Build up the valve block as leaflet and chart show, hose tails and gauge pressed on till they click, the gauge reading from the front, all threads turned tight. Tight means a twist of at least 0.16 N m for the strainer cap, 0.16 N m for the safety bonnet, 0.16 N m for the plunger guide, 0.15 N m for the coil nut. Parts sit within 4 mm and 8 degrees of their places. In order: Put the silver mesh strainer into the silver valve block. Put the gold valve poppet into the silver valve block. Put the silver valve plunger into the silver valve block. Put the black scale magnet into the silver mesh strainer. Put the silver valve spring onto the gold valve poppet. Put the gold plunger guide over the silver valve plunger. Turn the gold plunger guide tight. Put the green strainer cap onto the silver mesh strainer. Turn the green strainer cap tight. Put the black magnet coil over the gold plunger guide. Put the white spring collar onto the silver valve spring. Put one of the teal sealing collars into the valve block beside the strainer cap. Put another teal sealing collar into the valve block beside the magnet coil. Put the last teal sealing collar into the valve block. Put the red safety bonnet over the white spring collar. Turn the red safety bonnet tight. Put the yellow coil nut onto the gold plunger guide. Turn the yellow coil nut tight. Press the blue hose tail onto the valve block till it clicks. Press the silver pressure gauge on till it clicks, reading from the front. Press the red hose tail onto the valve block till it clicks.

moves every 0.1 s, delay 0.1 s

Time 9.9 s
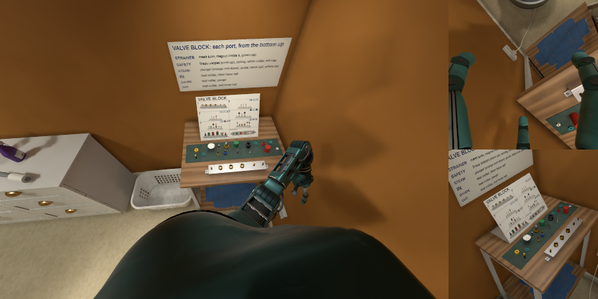C555 R584678320500600500457500590148t500416653i573542653m427542653e533626286 E474554

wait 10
R498499503500498500500t500506500i495497500m505497500
R494498509501496500500t500512500i490494500m510494500
R482496523502489500500t500511500i490494500m510494500
R468495538503481500500t500509500i491495500m509495500
R447495553504472501500t500506500i491495500m509495500
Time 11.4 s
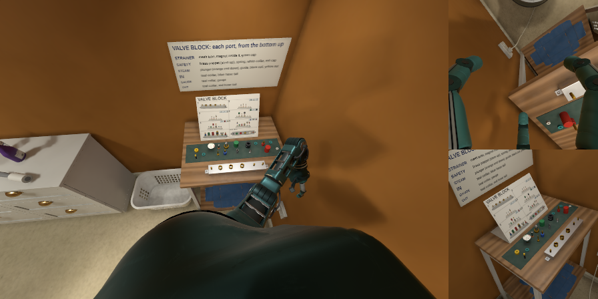C555 R579677326500600502447498585128t500428653i562536653m438536653e531626288 E474554

R428496560504464502500t500505500i491495500m509495500
R412498557503459503500t500505500i491495500m509495500
R403500549502457503500t500507500i491495500m509495500
R398501537502457503500t500508500i491495500m509495500
R395501527501457503500t500508500i490494500m510494500
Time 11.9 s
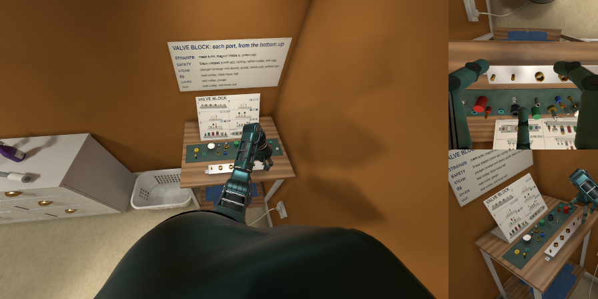C555 R544675352494600505409493540104t500436653i551529653m449529653e511629294 E474554

R394501516501456502500t500508500i490494500m510494500
R394501507500456501500t500508500i490494500m510494500
R395501497500457501500t500508500i489494500m510494500
R396501488501457500500t500509500i489494500m511494500
R400500478501457500500t500512500i489494500m511494500
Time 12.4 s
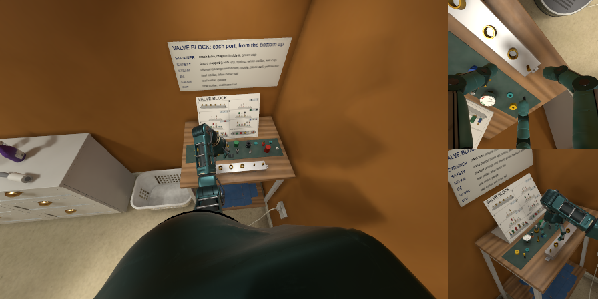C555 R484676359491600498410491458070t500450653i534520653m465520653e487633291 E474554

R403500470501457500500t500512500i489493500m511493500
R408499462502457499500t500513500i490494500m511494500
R411499454502457499500t500513499i494497499m506497499
R419498449503458499500t500513499i496498499m504497499
R428498447503461499500t500504499i494496498m506496498
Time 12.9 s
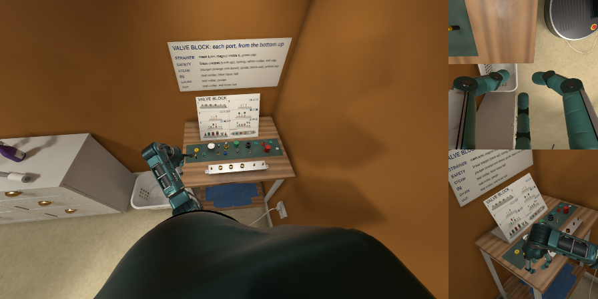C555 R440675344497600496458495409037t500468653i521512653m479512653e470637278 E474554

R444498454503469499500t500513494i479488489m521488489
R460498463502476500500t500503500i500500501m500500501
R477498477501485501500i505503503
R490499489500493501500t500498503i511506505m489506505
R497500497
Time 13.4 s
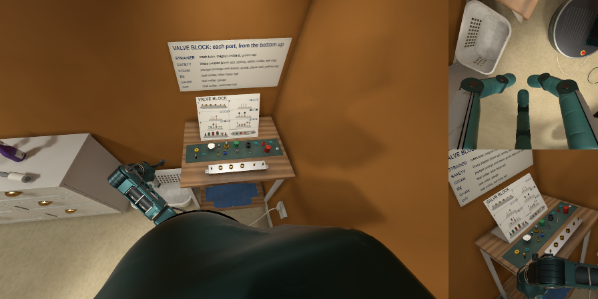C555 R413674323500600501509500400023t500477652i516509652m484509652e464639267 E474554

hold
R500500500500500500500
hold
B500500499
B500500493
B500500480
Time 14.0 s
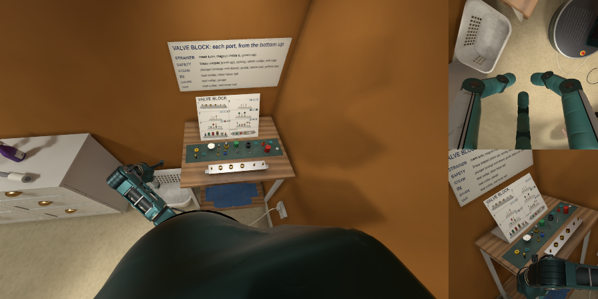C555 R413674322500600500510500401027t500478652i519511652m481511652e464639266 E474554

B500500464
R501500501 B500500449
B500500438
R502500501 B500500430
B500500425
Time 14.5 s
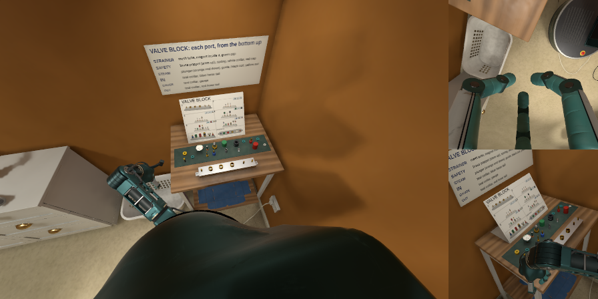C555 R413674322500600500510500401027t500478652i519511652m481511652e464639266 E474554

B500500423
R500500500 B500500424
B500500427
B500500435
B500500445
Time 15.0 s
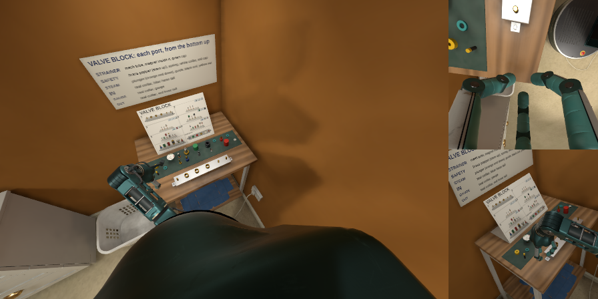C555 R413674322500600500510500401027t500478652i519511652m481511652e464639266 E474554

B500500458
R499500499 B500500473
B501500487
R498500498 B507500489
R499500499 B520500477
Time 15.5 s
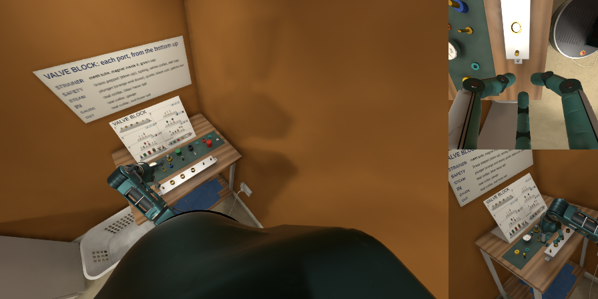C555 R413674322500600500510500401027t500478652i519511652m481511652e463639266 E474554

R500501502 B535499458
B548498442
R499503508 B555497433
B557496431
B553497436
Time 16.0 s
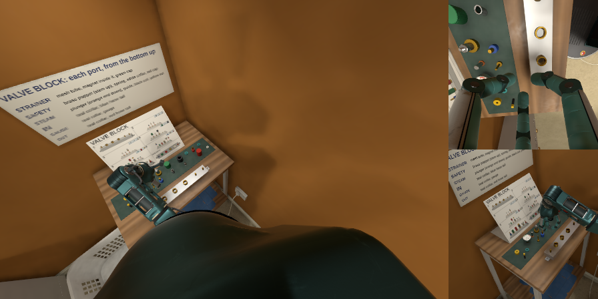C554 R413674323500600501510501401027t500478652i519511652m481511652e463639271 E474554

B544498449
B531499464
B516499481
R500498495
hold
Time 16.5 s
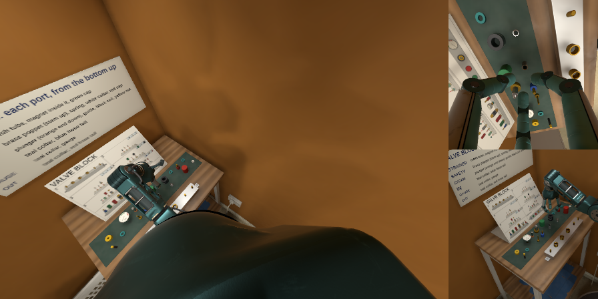C555 R413675322500600500510500401027t500478652i519511652m481511652e464639265 E474554

hold
hold
hold
hold
E513501
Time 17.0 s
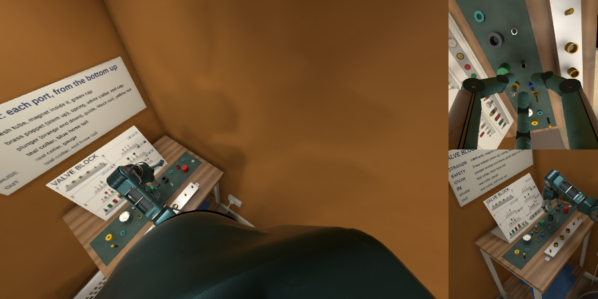C555 R413674322500600500510500401027t500478652i519511652m481511652e463639266 E474554

E540502
E575504
E606506
E625508
E628508
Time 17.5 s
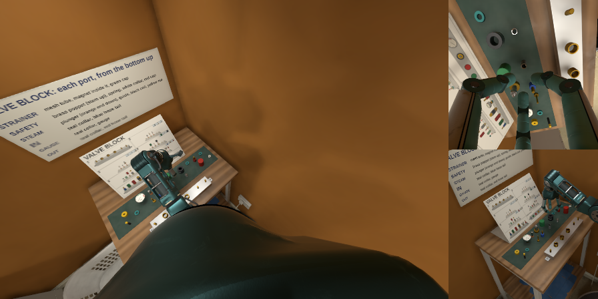C555 R430674336500600500492500400027t500478652i519511652m481511652e470639273 E484555

E614507
E583505
hold
hold
hold
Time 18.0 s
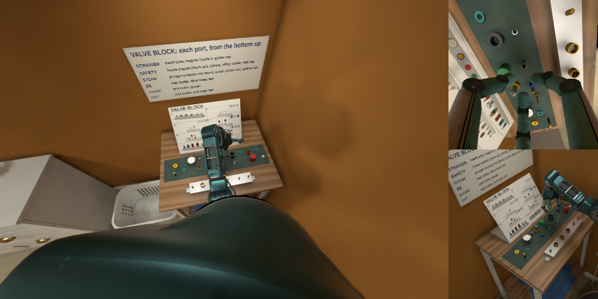C557 R502673358500600500437500422027t500478652i519511652m481511652e499638283 E518557

hold
hold
hold
hold
R499506500
R499515500
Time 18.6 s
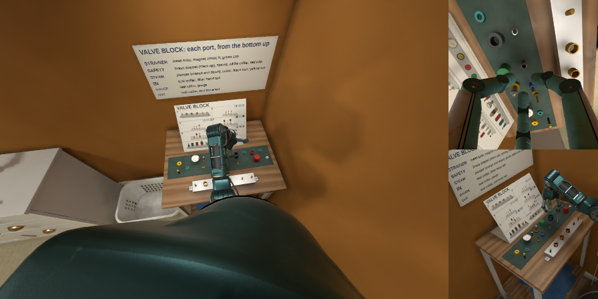C557 R505673358500600500435500424027t500478652i519511652m481511652e500638283 E520557

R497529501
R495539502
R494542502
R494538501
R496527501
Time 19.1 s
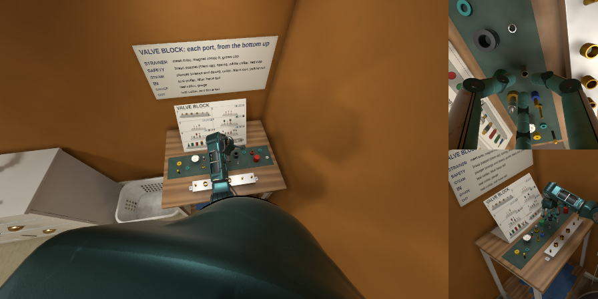C557 R503690359500600500435500424027t500478652i519511652m481511652e500639280 E520557

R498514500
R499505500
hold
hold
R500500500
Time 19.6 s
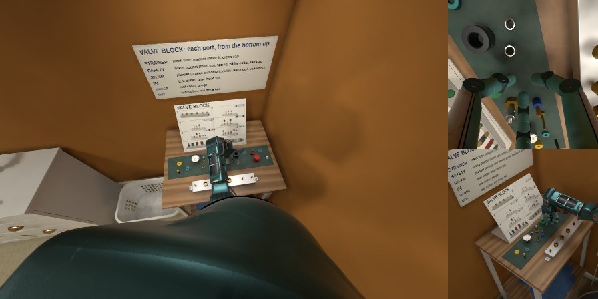C557 R502696359500600500435500424027t500478652i519511652m481511652e499639280 E520557

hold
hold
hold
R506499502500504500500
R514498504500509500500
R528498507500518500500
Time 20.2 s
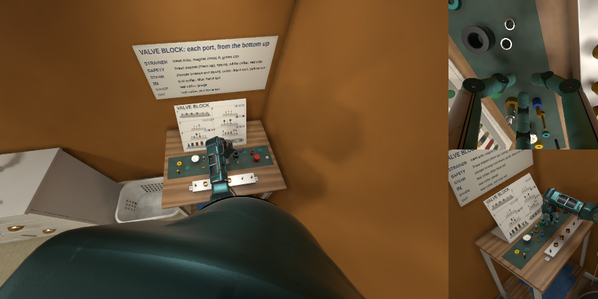C557 R503696359500600500434500425027t500478652i519511652m481511652e500639280 E520557

R538499509500524500500
R534501509500521500500
R523501506500513500500
R510501502500506500500
R503500500
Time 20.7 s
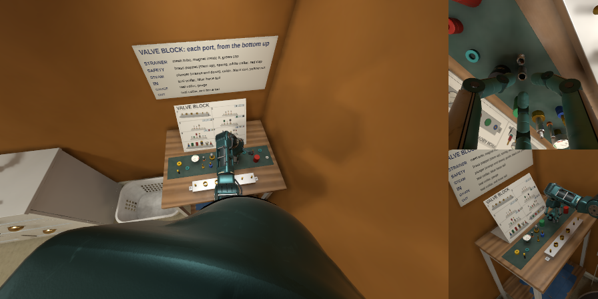C557 R517696362500600500414500449027t500478652i519511652m481511652e503635287 E520557

hold
hold
R499502500
R498505499
R498511499
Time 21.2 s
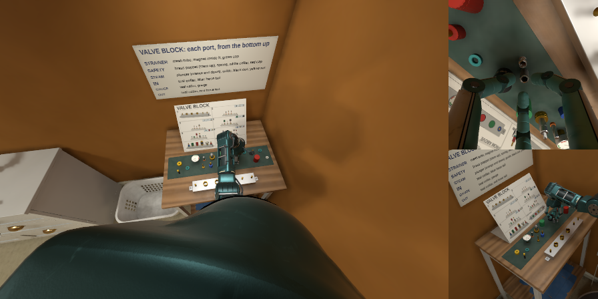C557 R518696363500600500413500450027t500478652i519511652m481511652e504635288 E520557

R499514499t500502500i498499500m502499500
R499512500t500504500i496498500m504498500
R500507500t500504500i496498500m504498500
R500503500500499500500t500504500i496497500m504497500
Rt500504500i496497500m504497500
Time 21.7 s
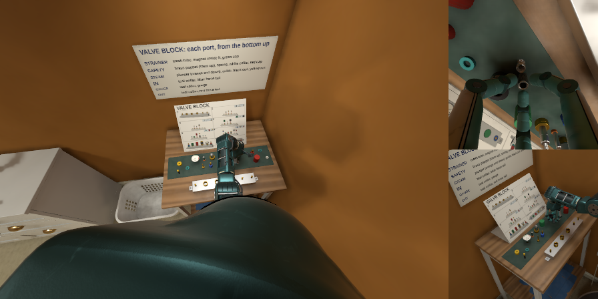C557 R517702362500600500413500450021t500481652i516509653m484509653e503635288 E520557

R500500500500499500500t500504500i496497500m504497500
R500500500t500504500i495497500m505497500
Rt500501500i498499499m502499499
Rt500504498i494496496m506497496
R499499499t500507496i490494494m510494494
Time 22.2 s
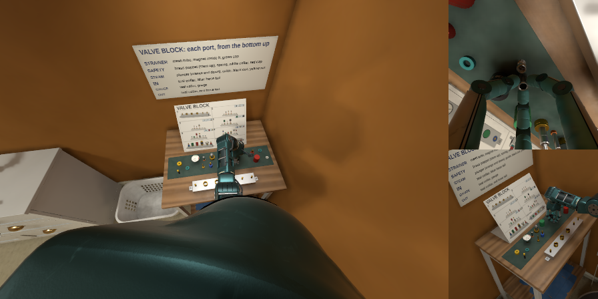C557 R517702362500600500414500449013t500485653i513507654m487507653e504635288 E520557

R497494497500498500500t500508495i489493493m511494493
R492485492500496500500t500508496m510494494
R480472481500490500500
R468462470500485500500
R456467459500480500500i490494495
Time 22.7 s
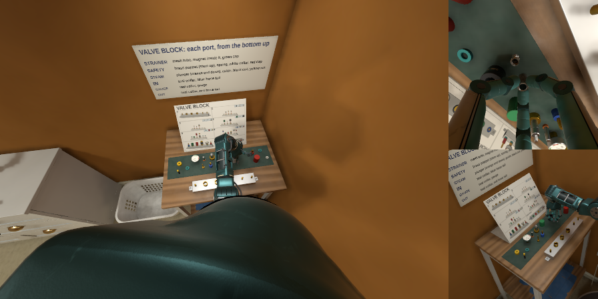C557 R513696359500600500417500443011t500486652i512507652m488507652e502638282 E520557

R449479452499477500500
R447492449499475500500
R447498449499474500500
R451501454499476501500
R458502460499480501500
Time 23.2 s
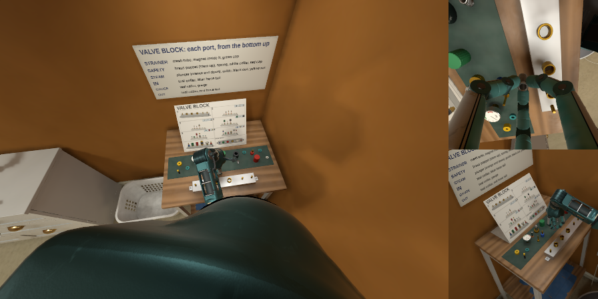C557 R491686338501600501443501418011t500486652i512507652m488507652e499646260 E520557

R471506472499486501500
R484510484499492501500
R493509495
hold
hold
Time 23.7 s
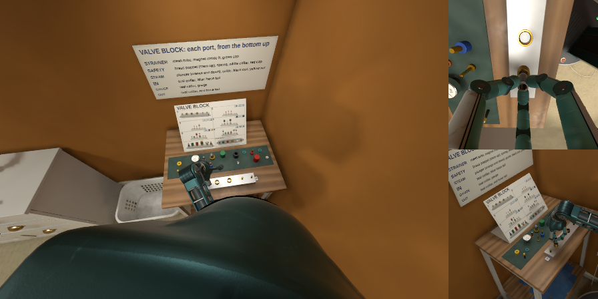C557 R475689323500600500466500406011t500486652i512507652m488507652e500647251 E520557

hold
R500500499
R500502499
R501504498
R501505499
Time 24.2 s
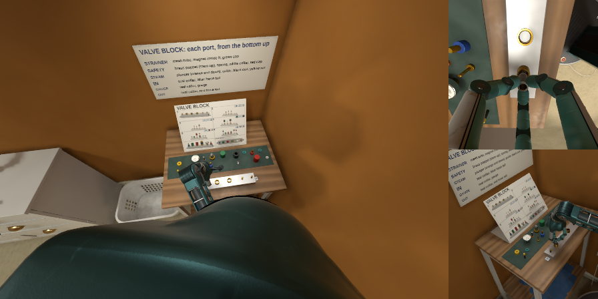C557 R475690323500600500466500406011t500486652i512507652m488507652e500647251 E520557

R500505500
R500505500
R500506500
R500506500
R500505500
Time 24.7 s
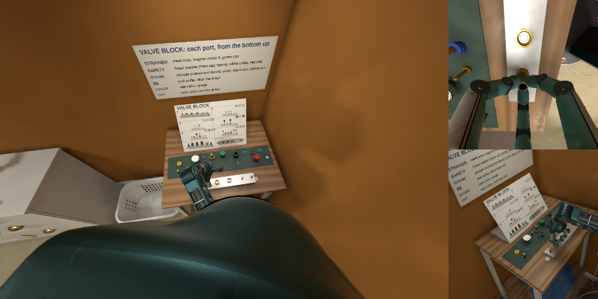C557 R475692323500600500466500406011t500486652i512507652m488507652e501647250 E520557

R500505500
R500505500i490493494m509494495
R500505500
R500505500
R500504500
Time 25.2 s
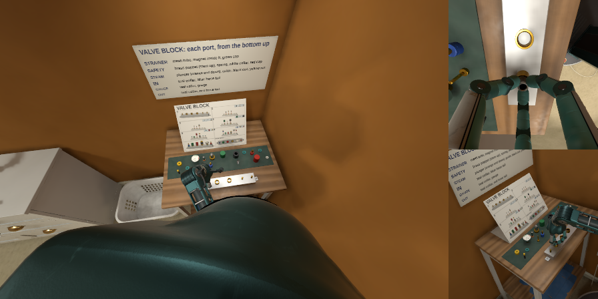C557 R475695323500600500466500406011t500486652i512507652m488507652e501647249 E520557

hold
R500500500
hold
hold
hold
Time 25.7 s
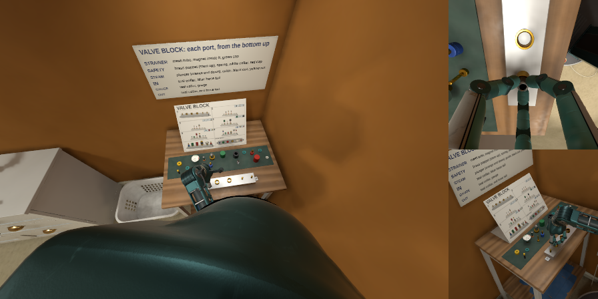C557 R475695323500600500466500406011t500486652i512507652m488507652e501647249 E520557

Ri491493494m509494495
Ri491493494m509494495
Rt500504498i495496497m504497497
Rt500499500i499500500m500500501
Ri501500500m499500500
Rt500498500i501501500m499501500
Rt500498500i502501500m498501499
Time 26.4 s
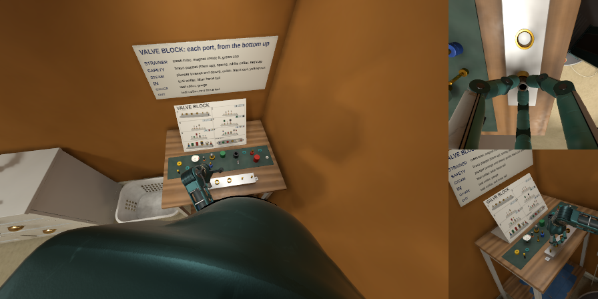C557 R475695323500600500466500406013t500484652i513507652m487507653e501647249 E520557

Rt500497500i502501500m498501500
Ri502501500m497501500
Rt500498500i503502500m497502500
hold
Rt500499500
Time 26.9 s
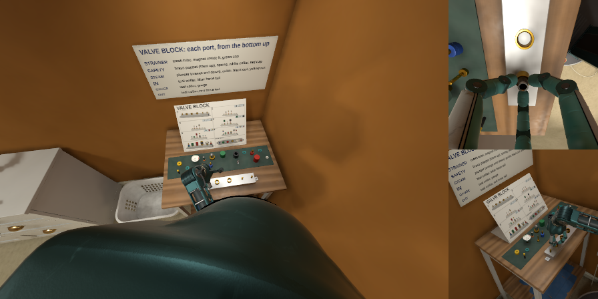C557 R475695323500600500466500406019t500481652i515509652m485509652e501647249 E520557

R500497500
R500491500
R499483503i499500500
R499476507t500503499i495497498m504498498
R496478520500501500500t500501500i498499500m501499500
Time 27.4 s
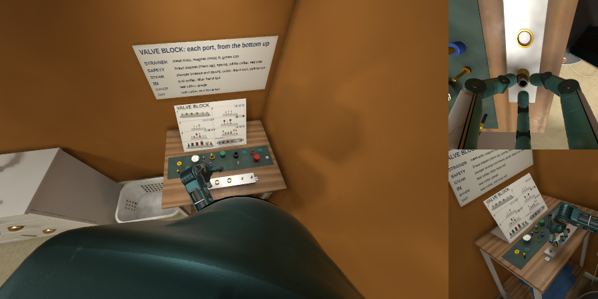C557 R475693323500600500466500406023t500480652i517510652m483510652e501647250 E520557

R492487539500503500500i499499500
R488500555500504500500t500503499i496498498m504498499
R487510562500505499500t500500501i501500501m499500501
R489515552500504500500t500502499i497498499m503498499
R493514532t500500501i501501501m499500501
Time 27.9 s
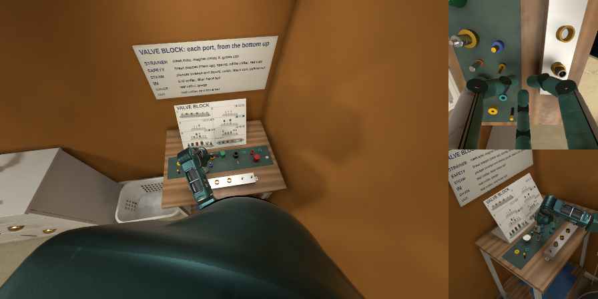C557 R471688344500600499461500408016t500483651i513508651m486508651e492643269 E520557

R498510514501501500500t500502499i498499499m502499499
R500504504t500504499i495497498m505497498
Rt500500501i500500501m500500501
Rt500502499i497498499m503498499
Rt500498501i504502502m497502502
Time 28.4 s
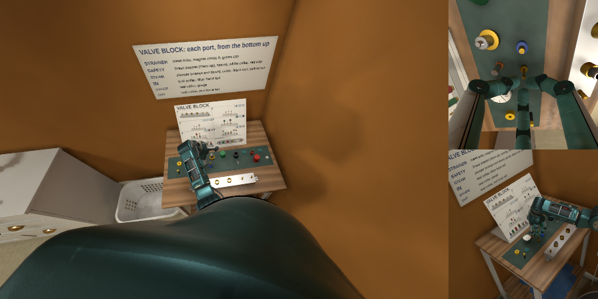C557 R469692353500600500459500409011t500485651i511506651m488507651e489639277 E520557

hold
R500501499
R500503499
R500506499
R500512499
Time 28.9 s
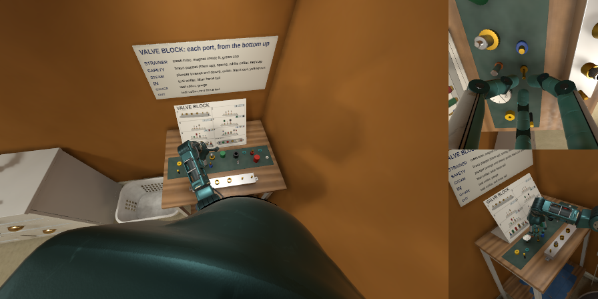C557 R469692353500600500459500409016t500484652i514508652m486508652e489639277 E520557

R500518499t500502500i498499500m503499500
R500516500t500504500i496497500m504497500
R500510500t500505500m505497500
Rt500504500i495497500m505497500
Rt500504500i495497500m505497500
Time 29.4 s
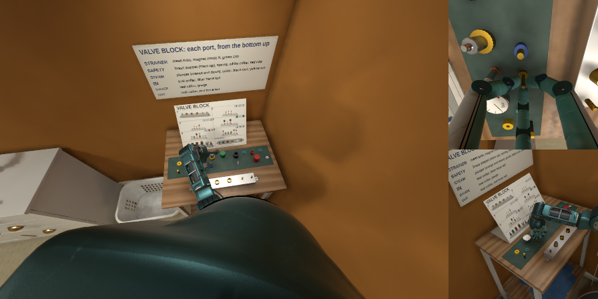C557 R469699352500600500459500409009t500487652i511506653m489506653e489640276 E520557

Rt500504500i495497500m505497500
Rt500501500i498499499m502499499
Rt500503498i494497496m506497496
hold
R500499500
